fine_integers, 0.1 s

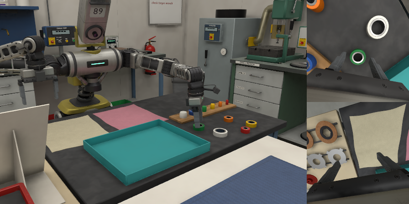R 309 -348 166, 0 0 -100, 0 100 0, 110. L 629 209 33, 11 8 -99, 57 -82 0, 70. Base. Camera 1395 -621 473, -76 58 -30, 61 80 0
30929,-34799,16577,-7,31414,-4,11000,62939,20901,3344,-29505,-9261,-2008,6988,0,0,0

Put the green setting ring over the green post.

30932,-34793,16581,-10,31414,-8,11000,62998,20981,1644,-29507,-9275,-2028,7043,-8,0,0
